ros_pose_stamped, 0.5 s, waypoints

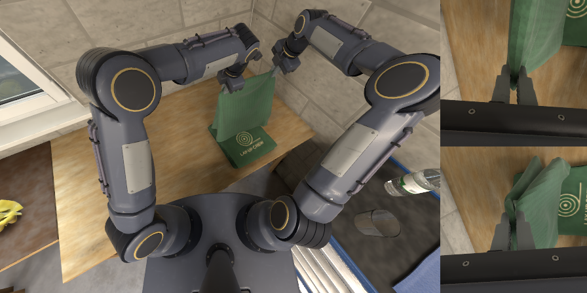R 629 -252 1144, 33 15 -93, -85 -37 -36, 7. L 538 -45 1145, 33 15 -93, -85 -37 -36, 8. Base. Head -2 61. Camera 39 -4 1584, 48 -2 -88, -4 -100 0
right_pose: {position: {x: 0.6286, y: -0.2517, z: 1.1440}, orientation: {x: -0.822, y: 0.538, z: -0.099, w: 0.157}}
right_gripper: {position: 0.0065}
left_pose: {position: {x: 0.5381, y: -0.0453, z: 1.1448}, orientation: {x: -0.823, y: 0.537, z: -0.101, w: 0.155}}
left_gripper: {position: 0.0076}
base: {forward: 0.0000, left: 0.0000, turn_left: 0.000}
head: {pan: -0.042, tilt: 1.064}

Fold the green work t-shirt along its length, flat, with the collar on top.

right_pose: {position: {x: 0.6284, y: -0.2569, z: 1.1719}, orientation: {x: -0.812, y: 0.562, z: -0.087, w: 0.131}}
right_gripper: {position: 0.0054}
left_pose: {position: {x: 0.5485, y: -0.0461, z: 1.1723}, orientation: {x: -0.814, y: 0.560, z: -0.089, w: 0.129}}
left_gripper: {position: 0.0058}
base: {forward: 0.0000, left: -0.0001, turn_left: 0.000}
head: {pan: -0.044, tilt: 1.063}
